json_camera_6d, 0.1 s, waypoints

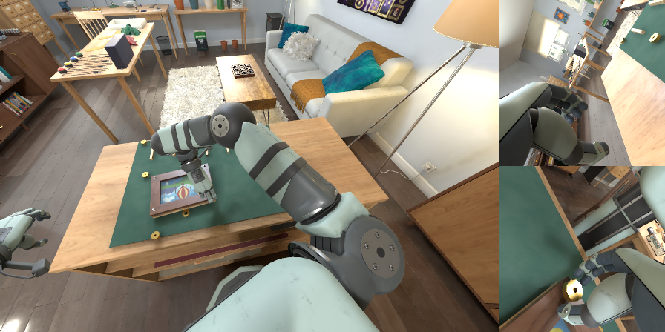R -147 98 606, 0 61 79, 53 67 -52, 39, tips 13 14 105, 20 65 105, 5 65 105, -8 34 55. L -533 164 430, -31 33 89, 27 93 -25, 47, tips 12 -10 104, 17 -69 105, 3 -69 105, -11 -69 102. Base. Head -34 52. Camera 600, 0 -61 -79
{"right": {"position": [-0.147, 0.098, 0.606], "rotation": [0.849, -0.421, 0.320, 0.528, 0.671, -0.520], "gripper": 0.039, "thumb": [0.013, 0.014, 0.105], "index": [0.020, 0.065, 0.105], "middle": [0.005, 0.065, 0.105], "ring": [-0.008, 0.034, 0.055]}, "left": {"position": [-0.533, 0.164, 0.430], "rotation": [0.910, -0.164, 0.381, 0.273, 0.929, -0.251], "gripper": 0.047, "thumb": [0.012, -0.010, 0.104], "index": [0.017, -0.069, 0.105], "middle": [0.003, -0.069, 0.105], "ring": [-0.011, -0.069, 0.102]}, "base": [0.000, 0.000, 0.000], "head": [-0.588, 0.911]}

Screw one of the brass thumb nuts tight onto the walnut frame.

{"right": {"position": [-0.147, 0.091, 0.598], "rotation": [0.467, -0.702, 0.538, 0.884, 0.367, -0.288], "gripper": 0.038, "thumb": [0.012, 0.013, 0.105], "index": [0.020, 0.065, 0.105], "middle": [0.005, 0.065, 0.105], "ring": [-0.008, 0.034, 0.056]}, "left": {"position": [-0.533, 0.164, 0.431], "rotation": [0.910, -0.164, 0.382, 0.272, 0.929, -0.251], "gripper": 0.047, "thumb": [0.012, -0.010, 0.104], "index": [0.018, -0.070, 0.105], "middle": [0.003, -0.069, 0.106], "ring": [-0.011, -0.069, 0.102]}, "base": [0.000, -0.001, -0.001], "head": [-0.582, 0.911]}
